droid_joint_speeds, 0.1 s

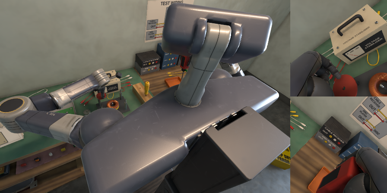R joints 84 80 -47 112 81 -99 19, 396 -374 320, 0 0 -100, 100 0 0, 36, tips 16 13 124, 21 64 127, 6 64 126, -13 54 121, -28 56 109. L joints 42 90 -94 110 52 -76 77, 498 135 162, 0 1 -100, -100 -6 0, 25, tips 15 -18 125, 15 -71 126, 6 -45 63, -10 -43 56, -22 -42 51. Torso joints 531. Base. Camera -118 230 789, 57 -38 -73, -48 -87 8

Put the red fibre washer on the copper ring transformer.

[0.00, 0.00, 0.00, -0.01, 0.00, 0.00, 0.00, 0.78, 0.000, 0.000, 0.000, 0.000, 0.000, 0.000, 0.000, 0.000, 0.000, 0.000, 0.000, 0.000, 0.000, 0.000, 0.000, -0.21, -0.27, -0.24, -0.21, -0.27, 0.25, -0.17, 0.90, 0.000, 0.000, 0.000, 0.000, 0.000, 0.000, 0.000, 0.000, 0.000, 0.000, 0.000, 0.000, 0.000, 0.000, 0.000, -0.001, 0.000, 0.000, 0.00]
